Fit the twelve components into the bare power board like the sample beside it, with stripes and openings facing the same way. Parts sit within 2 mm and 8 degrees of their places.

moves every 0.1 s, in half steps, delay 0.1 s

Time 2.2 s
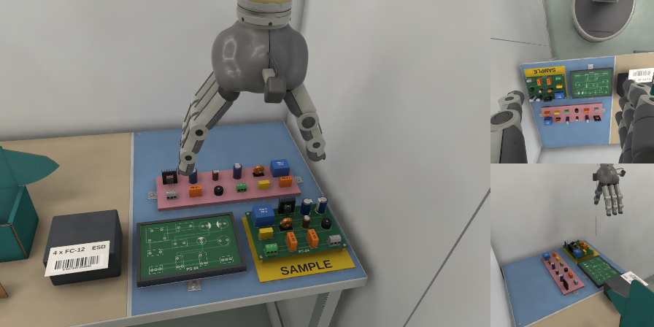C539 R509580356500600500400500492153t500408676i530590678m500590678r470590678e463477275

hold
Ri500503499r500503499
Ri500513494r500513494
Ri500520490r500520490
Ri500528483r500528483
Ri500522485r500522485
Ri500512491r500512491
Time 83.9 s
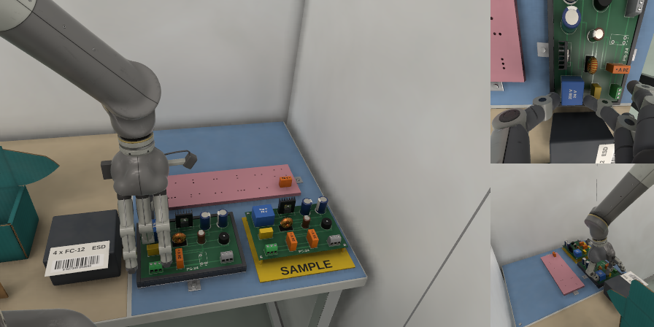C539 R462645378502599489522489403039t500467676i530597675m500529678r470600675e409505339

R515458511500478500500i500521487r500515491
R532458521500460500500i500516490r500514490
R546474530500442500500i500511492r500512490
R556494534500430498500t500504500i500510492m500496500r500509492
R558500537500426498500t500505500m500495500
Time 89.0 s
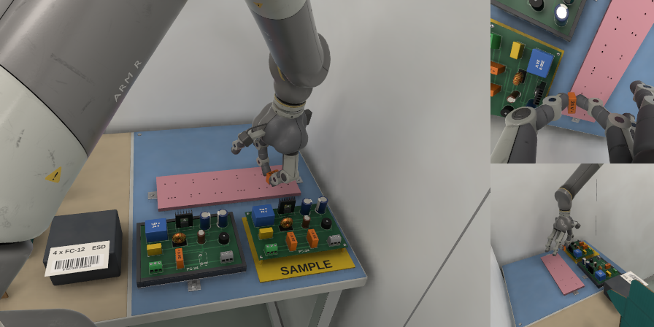C539 R522635406492599511441487579008t500483676i530599674m500514678r470598675e493503332

R434500407498430499500
R434500405498430499500
R432502405498428500500
R432504405498428500500
R435508409498432500500
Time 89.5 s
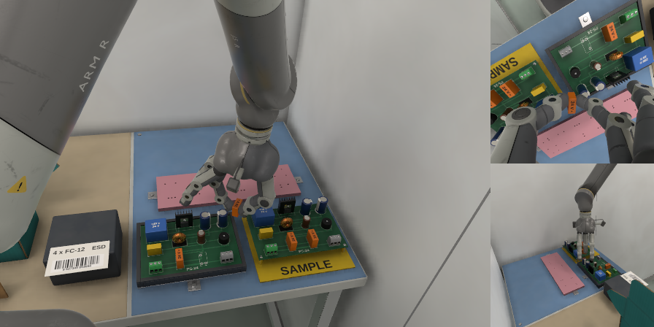C539 R504635380489599504404488524008t500483676i530595676m500514678r470595676e490491317

R446526422498444500500
R460546444498458500500
R478546470498476500500
R493530489
R497514497
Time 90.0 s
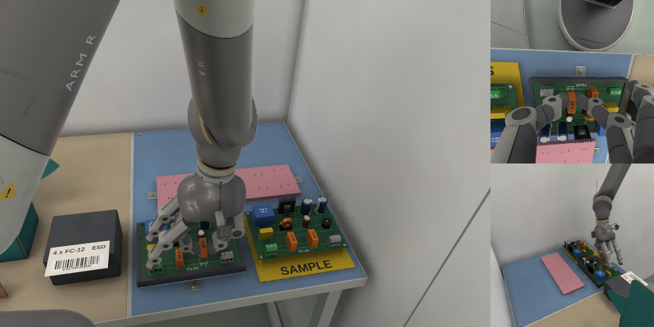C539 R491644362489599498403489478008t500483676i530595676m500514678r470595676e490490315

hold
hold
hold
R502500501
R502502501500498500500
R500506502
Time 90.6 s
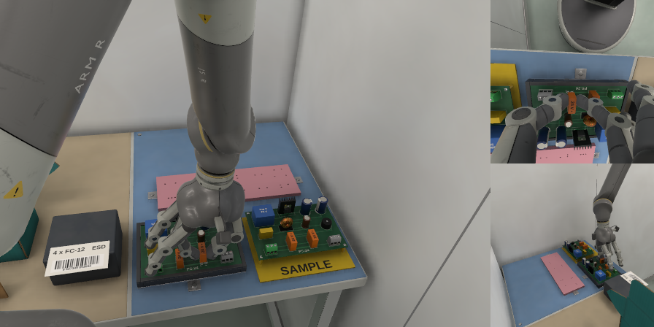C539 R491645362489599498403489479008t500483676i530595676m500514678r470595676e490491316

R500510500500498500500
R500510500
R500508500
R500504500
hold
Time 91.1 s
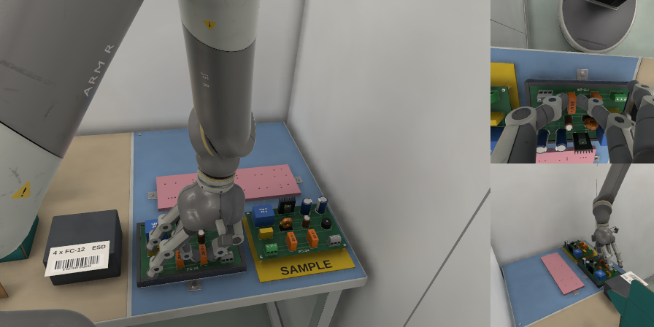C539 R491647362489599497403489477008t500483676i530595676m500514678r470595676e492492317

hold
Rt500505498m500492497
R500502500t500501500m500499500
Rt500498500m500501500
Rt500497500m500503500
Rt500496500m500503500
R500498500t500495500i500508496m500504500r500508496
R500482500t500495500i500516491r500517491
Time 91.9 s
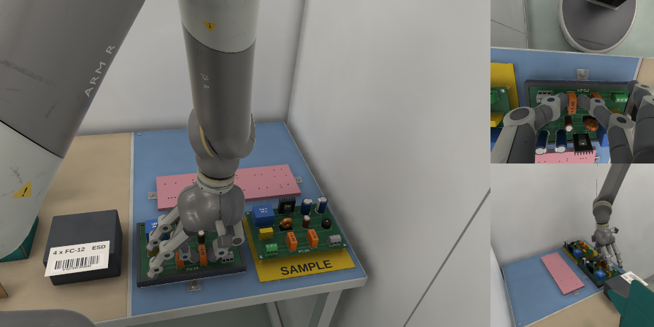C539 R491648362489599497403489477014t500481676i530595676m500518678r470595676e492492317

R502462500t500494500i500517490m500503500r500519489
R500436500t500489500i500516490m500510500r500516489
R500412500t500489500i500512491m500511500r500512491
R498402500t500492500i500510492r500510492
R497404505500500500500i500508494r500507494
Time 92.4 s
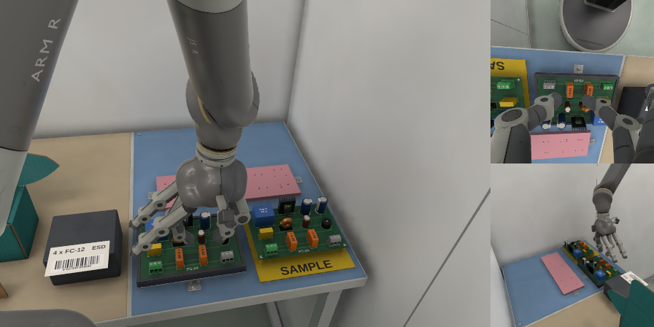C539 R491629362490599498403489477038t500468676i530619661m500529679r470620661e482482305

R493424531501500496500r500504496
R488446561502500489500
R482474578501500487500
R483492576501500487500r500501499
R491500547502500491500
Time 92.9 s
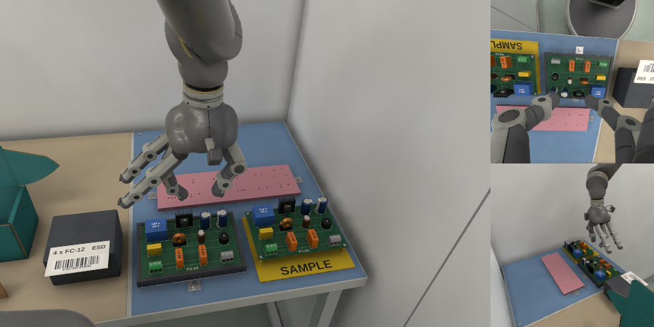C539 R489616375497600499403497477041t500467676i530624657m500531679r470624657e474480304

R496500517
hold
hold
hold
hold
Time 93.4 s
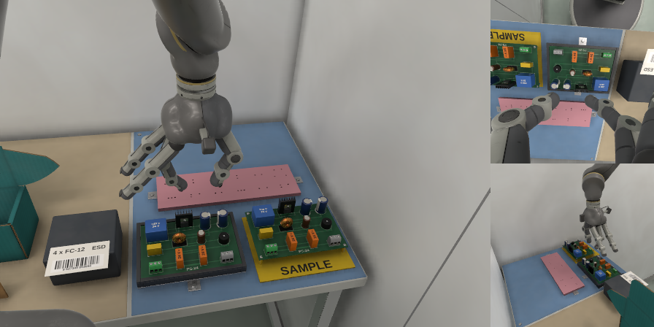C539 R488616380500600500403500477041t500467676i530624658m500531679r470624657e474481308

hold
hold
hold
hold
hold
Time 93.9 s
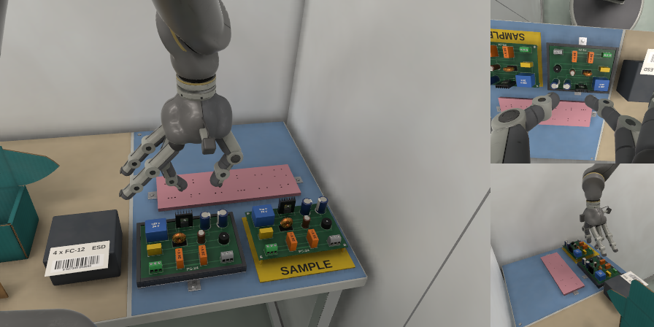C539 R488616380500600500403500477041t500467676i530624658m500531679r470624657e474481308

hold
hold
hold
hold
hold
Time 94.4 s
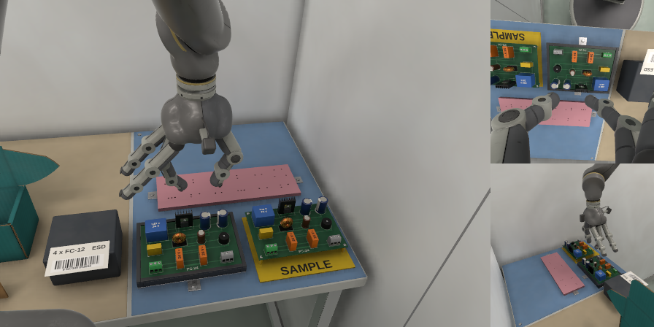C539 R488616380500600500403500477041t500467676i530624658m500531679r470624657e474481308

done
